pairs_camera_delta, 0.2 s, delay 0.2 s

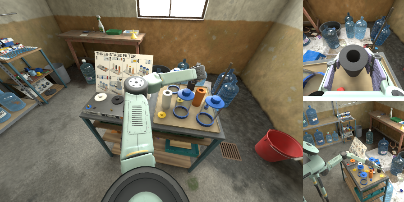R 315 -170 823, 25 -9 96, 95 22 -23, 56. Camera 558, 0 -71 -70

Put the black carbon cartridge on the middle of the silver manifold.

position x=+0 y=-21 z=-21 rotation rx=+0.1 ry=-0.7 rz=-0.7 grip=-5
